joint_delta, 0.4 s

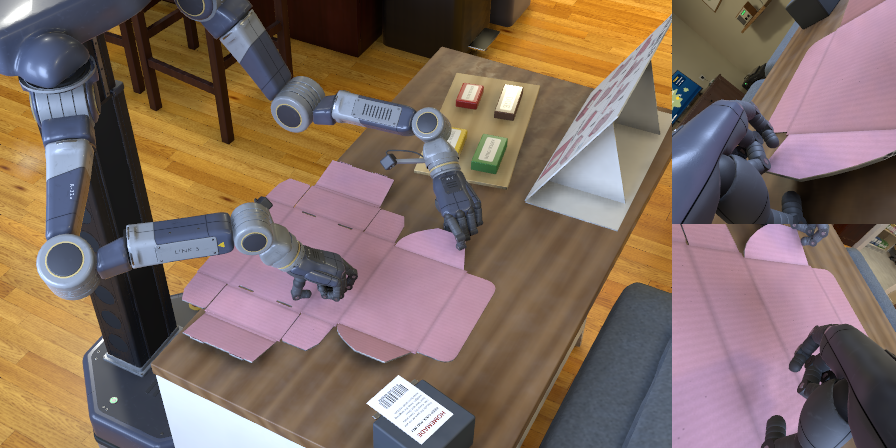R joints 51 61 -91 90 61 -52 0, 535 -137 20, 1 0 -100, 77 64 1, 30, tips 16 16 107, 16 78 108, 6 44 74, -10 40 66, -21 39 60. L joints 4 44 -2 49 50 -57 -68, 692 101 11, 30 -20 -93, -60 72 -35, 29, tips 16 -17 107, 16 -77 107, 6 -44 75, -10 -41 66, -21 -39 59. Torso joints 605. Base. Camera 1186 -1169 1320, -38 63 -68, 88 48 -4

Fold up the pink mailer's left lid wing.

R488468469469470534505501t501499500i499499500m500500500r500500500l501500499 L482510490502476506537500t500501500i500500500m500500500r500500500l500500500 B500500500
